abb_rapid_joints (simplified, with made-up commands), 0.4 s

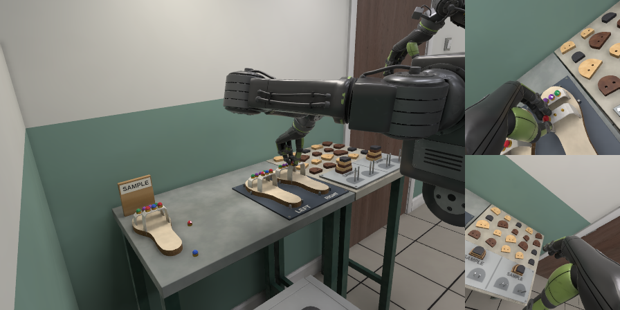R joints 121 69 -79 122 -89 96 -127, 395 -272 350, 0 0 -100, 100 0 0, 96, tips 15 -12 123, 21 106 124, 4 106 125, -13 107 122, -28 104 102. L joints 96 33 -108 110 51 -73 96, 508 99 83, -1 -3 -100, -99 -14 1, 7, tips 15 -35 125, 24 -57 126, 6 -57 125, -10 -41 60, -21 -40 55. Torso joints 383. Camera -267 688 424, 86 -40 -30, -44 -90 -7
T_ROB_R: MoveAbsJ [120.7,68.6,-78.7,121.9,-89.2,95.7,-126.8], v10, fine, tool0;
T_ROB_R: g_MoveTo 96.0;
T_ROB_R: Set_thumb [14.9,-12.0,123.1];
T_ROB_R: Set_index [21.1,105.6,124.2];
T_ROB_R: Set_middle [3.9,106.3,125.3];
T_ROB_R: Set_ring [-12.5,106.7,121.6];
T_ROB_R: Set_little [-28.2,104.4,102.2];
T_ROB_L: MoveAbsJ [95.5,33.1,-107.5,110.1,51.4,-73.1,96.0], v10, fine, tool0;
T_ROB_L: g_MoveTo 6.6;
T_ROB_L: Set_thumb [14.8,-35.3,125.0];
T_ROB_L: Set_index [24.1,-56.6,126.0];
T_ROB_L: Set_middle [6.4,-57.2,125.2];
T_ROB_L: Set_ring [-9.8,-41.1,60.2];
T_ROB_L: Set_little [-21.4,-40.1,54.6];
Set_torso [383.4];

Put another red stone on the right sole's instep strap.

T_ROB_L: MoveAbsJ [96.0,33.2,-107.1,110.2,52.1,-73.4,95.5], v20, fine, tool0;
T_ROB_L: g_MoveTo 16.1;
T_ROB_L: Set_thumb [14.8,-31.3,124.9];
T_ROB_L: Set_index [24.3,-61.7,125.9];
T_ROB_L: Set_middle [6.3,-62.4,125.2];
T_ROB_L: Set_ring [-9.9,-41.3,60.1];
T_ROB_L: Set_little [-20.4,-40.3,55.3];
